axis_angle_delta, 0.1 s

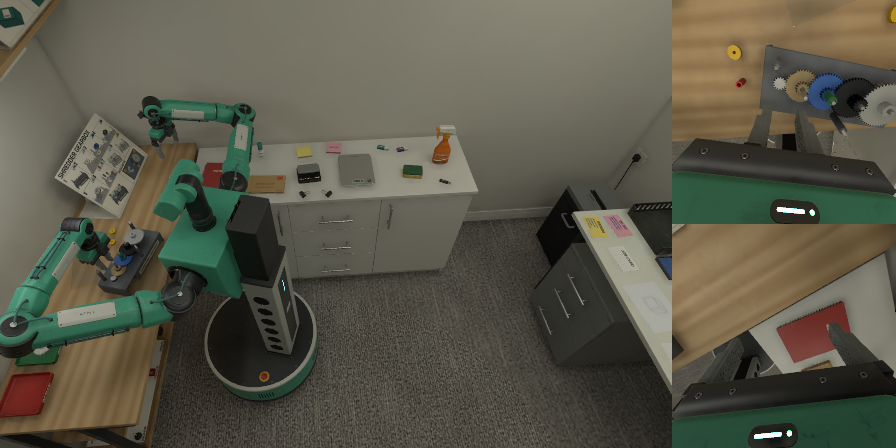R 458 -463 214, 0 0 -100, -8 -100 0, 110. L 434 125 170, 0 1 -100, 1 -100 -1, 30. Base. Camera -552 720 1406, 13 -60 -79, -98 -20 0

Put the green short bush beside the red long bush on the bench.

right position: 0.0 0.0 0.0; rotation: 0.74 -0.67 0.05 0.1
left position: 0.9 -5.1 -0.2; rotation: -0.85 -0.52 0.07 0.4
base: 0.0 0.0 0.0
